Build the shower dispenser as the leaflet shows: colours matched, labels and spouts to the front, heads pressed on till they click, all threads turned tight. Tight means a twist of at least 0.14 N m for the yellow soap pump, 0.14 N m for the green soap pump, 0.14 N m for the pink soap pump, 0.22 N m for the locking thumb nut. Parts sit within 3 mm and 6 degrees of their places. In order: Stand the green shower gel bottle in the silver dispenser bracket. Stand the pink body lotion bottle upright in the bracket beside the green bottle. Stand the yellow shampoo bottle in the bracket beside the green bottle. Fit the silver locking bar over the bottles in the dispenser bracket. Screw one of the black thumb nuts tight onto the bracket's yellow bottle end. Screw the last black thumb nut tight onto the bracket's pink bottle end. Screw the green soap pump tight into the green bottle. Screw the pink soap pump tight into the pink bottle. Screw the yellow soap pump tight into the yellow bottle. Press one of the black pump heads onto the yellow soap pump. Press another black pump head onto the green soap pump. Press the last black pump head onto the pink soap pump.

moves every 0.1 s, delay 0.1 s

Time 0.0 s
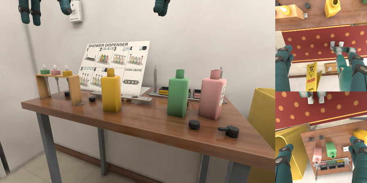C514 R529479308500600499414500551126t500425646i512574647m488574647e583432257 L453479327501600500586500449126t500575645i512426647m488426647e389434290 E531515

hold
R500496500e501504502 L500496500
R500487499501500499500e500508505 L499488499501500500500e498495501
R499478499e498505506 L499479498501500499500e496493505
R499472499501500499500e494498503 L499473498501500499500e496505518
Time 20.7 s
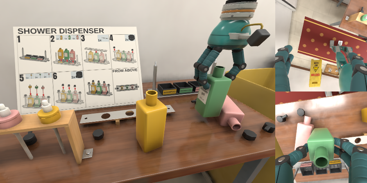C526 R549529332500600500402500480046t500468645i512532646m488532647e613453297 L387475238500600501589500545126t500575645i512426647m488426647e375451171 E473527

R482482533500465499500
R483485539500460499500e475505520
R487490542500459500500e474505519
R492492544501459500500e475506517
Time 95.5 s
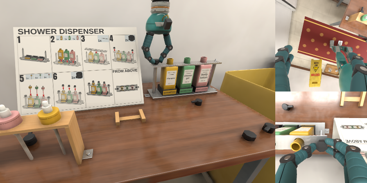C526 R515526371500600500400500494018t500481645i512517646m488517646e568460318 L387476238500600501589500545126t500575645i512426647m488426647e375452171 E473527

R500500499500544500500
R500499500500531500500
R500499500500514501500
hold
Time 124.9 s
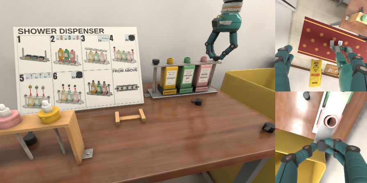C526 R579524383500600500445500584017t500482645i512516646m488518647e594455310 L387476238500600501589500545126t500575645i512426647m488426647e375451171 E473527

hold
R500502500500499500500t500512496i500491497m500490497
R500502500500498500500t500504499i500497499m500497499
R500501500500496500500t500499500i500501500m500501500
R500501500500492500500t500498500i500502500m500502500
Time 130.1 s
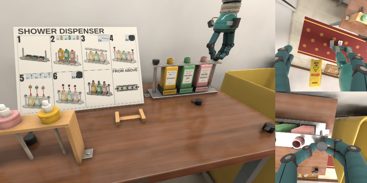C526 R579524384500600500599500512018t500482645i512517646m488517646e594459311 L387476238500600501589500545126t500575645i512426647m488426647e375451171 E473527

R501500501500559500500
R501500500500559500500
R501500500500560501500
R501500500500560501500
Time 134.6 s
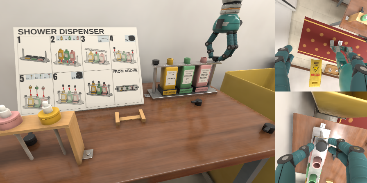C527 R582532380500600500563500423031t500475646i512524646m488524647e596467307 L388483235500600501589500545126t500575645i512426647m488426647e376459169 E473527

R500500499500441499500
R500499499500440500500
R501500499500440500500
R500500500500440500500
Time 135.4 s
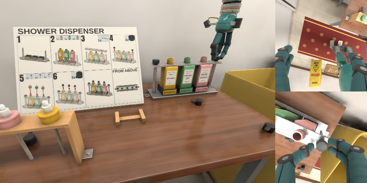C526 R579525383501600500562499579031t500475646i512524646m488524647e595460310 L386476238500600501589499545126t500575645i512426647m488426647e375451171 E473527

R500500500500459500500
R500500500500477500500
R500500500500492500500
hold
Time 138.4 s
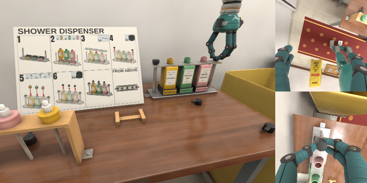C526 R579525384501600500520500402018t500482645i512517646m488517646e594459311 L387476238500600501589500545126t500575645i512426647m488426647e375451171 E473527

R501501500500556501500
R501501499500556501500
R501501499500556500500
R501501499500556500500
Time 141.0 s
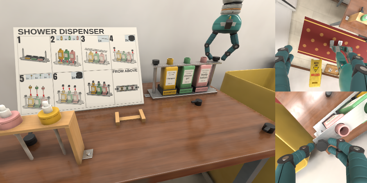C526 R579525384501600500402501520031t500476645i512524646m488524647e594458310 L387476238500600501589500545126t500575645i512426647m488426647e375452171 E473527

R500500501500440500500
R499500500500440500500
R500500500500440499500
R500500500501441499500
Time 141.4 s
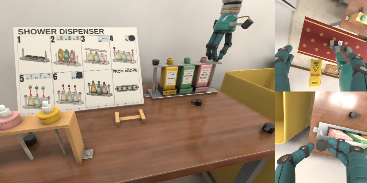C526 R579525384500600500423500436031t500475646i512524646m488524647e594459311 L387476238500600501589500545126t500575645i512426647m488426647e375452171 E473527

R499500501500441500500
R500500501500441500500
R499501500500440499500
R499500500501440499500e501497500
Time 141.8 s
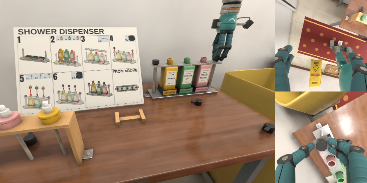C527 R582532380500600500500500400031t500475646i512524646m488524647e596467307 L388483235500600501589500545126t500575645i512426647m488426647e376459169 E473527

R499500500500441500500
R500499500500440500500
R500500499500440499500
R500500499501441499500
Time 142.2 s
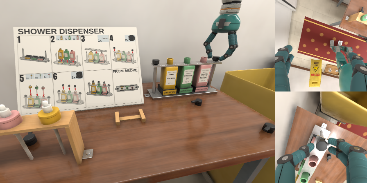C526 R579525384500600500579500438031t500475646i512524646m488524647e594459311 L387476238500600501589500545126t500575645i512426647m488426647e375452171 E473527

R500500500500441500500
R500500500500441500500
R500501499500441499500
R501501499500441499500
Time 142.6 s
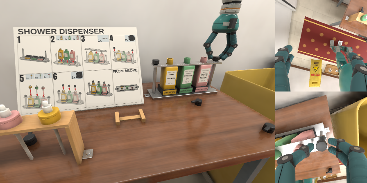C526 R579525384500600500598500522031t500475646i512524646m488524647e594460310 L386476238500600501589500545126t500575645i512426647m488426647e375452171 E473527

R500500500500441500500
R500500500500442500500
R500500500500448499500
R500500500500459499500
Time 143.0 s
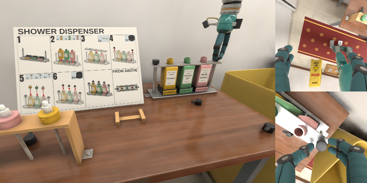C526 R579525384500600500547500589031t500475646i512524646m488524647e595461310 L387476238500600501589500545126t500575645i512426647m488426647e375452171 E473527

R500500500500476500500
hold
hold
hold
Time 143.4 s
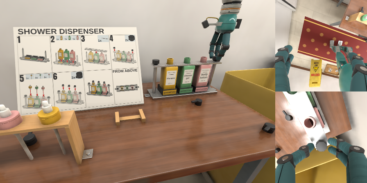C526 R579525384500600500519500598031t500475646i512524646m488524647e595461310 L387476238500600501589500545126t500575645i512426647m488426647e375452171 E473527

Rt500505500i500495500m500494500
hold
Rt500505500
Ri500495500m500494500
Rt500500499i500496500m500494500
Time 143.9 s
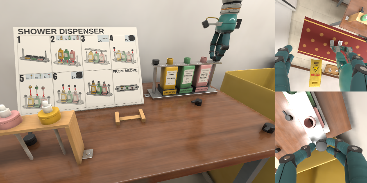C526 R579525383500600500519500598022t500479646i512519646m488519647e595461310 L387476238500600501589500545126t500575645i512426647m488426647e375452171 E473527

Ri500495500m500499499
Rt500506498i500498499m500496498
R500500499t500513496i500494497m500492496
Rt500518494i500490496m500488496
Rt500513496i500491497m500490497
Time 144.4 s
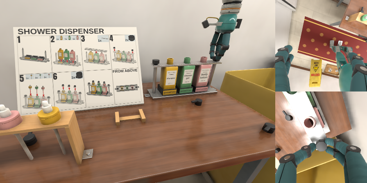C526 R579525383500600500519500598019t500481645i512517646m488517646e595461310 L387476238500600501589500545126t500575645i512426647m488426647e375452171 E473527

R500500500500507500500
R500500500500520500500
R500500500500534500500
R500500500500546500500e499496500
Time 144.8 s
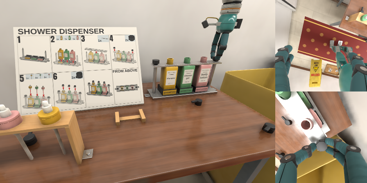C526 R579525383501600500546500589019t500481645i512517646m488517647e595461310 L387476238500600501589500545126t500575645i512426647m488426647e375452171 E473527

R500500501500553501500
R500500501500555501500
R500500501500556500500
R500500501500556500500
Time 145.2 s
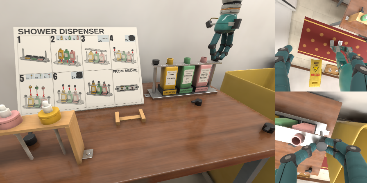C526 R579525384501600500596499528018t500481645i512517646m488517647e594460311 L387476238500600501589500545126t500575645i512426647m488426647e375452171 E473527

R500500500500556501500
R500500500500556501500
R500501501500556500500
R500501501500555500500
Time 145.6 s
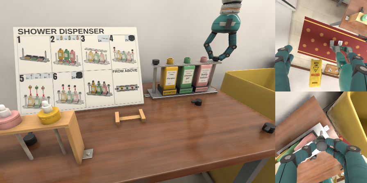C526 R579525384501600500585500448018t500481645i512517646m488517647e594460311 L387476238500600501589500545126t500575645i512426647m488426647e375452171 E473527

R500500500500556501500
R501500500500556501500t500513495i500491497m500489496
R501501500500555501500e499496501
R501501500500556500500
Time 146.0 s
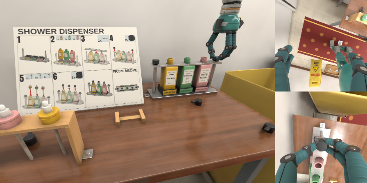C526 R579525384500600500519500402018t500481645i512517646m488517647e594459311 L387476238500600501589500545126t500575645i512426647m488426647e375452171 E473527

R501500500500556500500
R500501500500556501500
R501501500500556501500
R501500500500555501500
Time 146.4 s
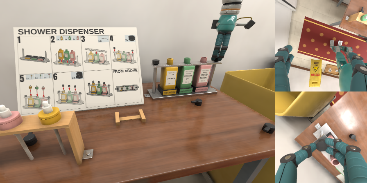C527 R582532380500600501439501421018t500481645i512517646m488517647e596466307 L388483235500600501589499545126t500575645i512426647m488426647e376459169 E473527

R500501500499555500500
R500501500499556500500t500515494i500489496m500488496
R500501499500556501500
R500501499501556501500t500517493i500488495m500487495
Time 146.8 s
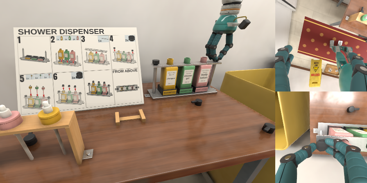C527 R582532380501600500400501491018t500481645i512517646m488517647e596465307 L388483235500600501589499545126t500575645i512426647m488426647e376459169 E473527

R500501500500556501500i500487495m500486495
R500501500499556501500
R500501500500552500500e499495500
R500501500500543500500
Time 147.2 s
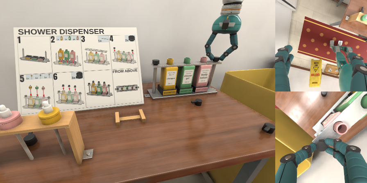C527 R582532380501600500425500566018t500482645i512516646m488517646e596464307 L388483235500600501589499545126t500575645i512426647m488426647e376459169 E473527

R500500500500530501500
R500501500500514500500
hold
R500500500500500500500
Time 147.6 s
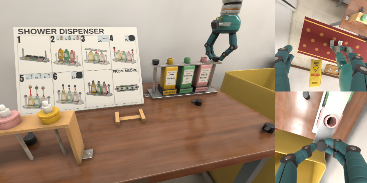C526 R579525384501600500445500583018t500482645i512516646m488517647e594456310 L386476238500600501589500545126t500575645i512426647m488426647e375452171 E473527

hold
Rt500509497i500494498m500493498
Rt500501500i500499500m500499500
R500501500500498500500t500498500i500501500m500501500
R500501500500495500500t500497500i500503500m500503500
R500501500500487500500t500497500i500504500m500504500
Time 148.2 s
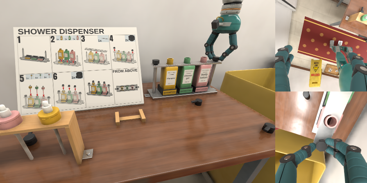C526 R579525384500600500442500581022t500479645i512518646m488519647e594456310 L387476238500600501589500545126t500575645i512426647m488426647e375452171 E473527

R500501500500476500500t500496500i500505500m500506500
R501500501500463500500
R501499501500451499500m500503500
R500500500500443499500m500501500
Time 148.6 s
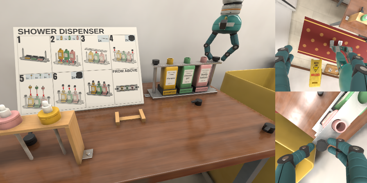C526 R580525384501600500409500541031t500475645i512523646m488524647e594457310 L387476238500600501589500545126t500575645i512426647m488426647e375452171 E473527

R499500500500440500500i500501500
R500500501500440500500
R500500501500441499500
R500500501501440499500
